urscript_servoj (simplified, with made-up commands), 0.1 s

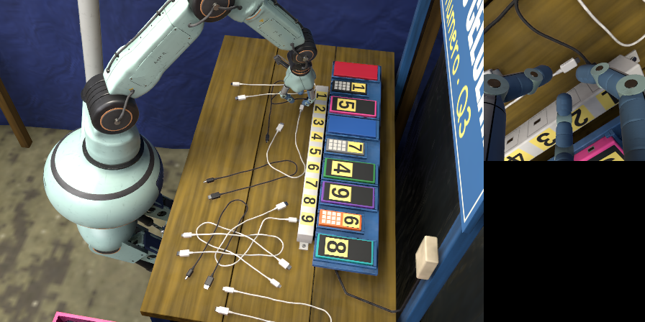R joints -13 32 99 13 34 -4, 505 160 63, 9 19 -98, 99 10 11, 29, tips 0 -23 146, 20 11 147, -20 11 147. Torso joints 243. Base. Camera 164 -978 1232, 8 61 -78, 99 -15 -1
servoj([-0.2202, 0.5509, 1.7194, 0.2302, 0.5949, -0.0750])
rq_move(203)
set_thumb([0.000, -0.023, 0.146])
set_index([0.020, 0.011, 0.147])
set_middle([-0.020, 0.011, 0.147])
set_torso([0.243])
set_base([0.000, 0.000, 0.0000])

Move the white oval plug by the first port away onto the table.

servoj([-0.1778, 0.5493, 1.7341, 0.3939, 0.6050, -0.0378])
set_thumb([0.000, -0.022, 0.146])
set_index([0.020, 0.010, 0.146])
set_base([0.000, 0.000, -0.0005])
